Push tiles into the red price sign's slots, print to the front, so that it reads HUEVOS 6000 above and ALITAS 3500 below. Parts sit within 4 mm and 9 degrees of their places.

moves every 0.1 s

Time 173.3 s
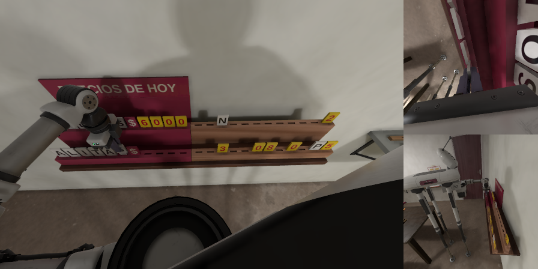C551 R424624328501600500498500600005e404572239 E477552

R500510500
R500511500
R500511500
R500510500
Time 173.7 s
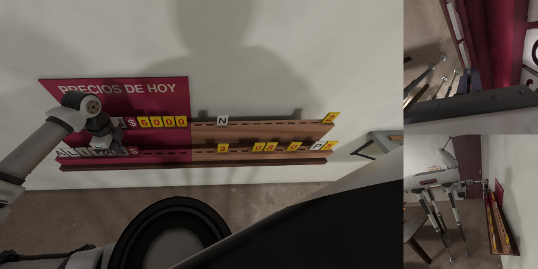C551 R424627328500600500498500600005e404574239 E477552

R500507500
hold
hold
R499501501500500500500
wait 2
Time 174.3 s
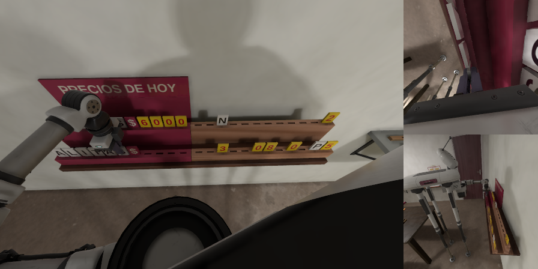C551 R424627328500600500498500600005e404574239 E477552

hold
R500500500500500500500
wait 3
R500500500500500500511
hold
hold
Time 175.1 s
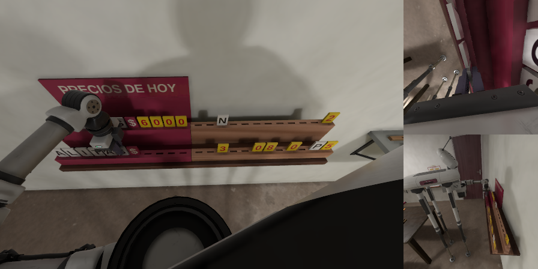C551 R424627328500600500498500600016e404574239 E477552

hold
R500498500500500500510
R500491500
R502482500
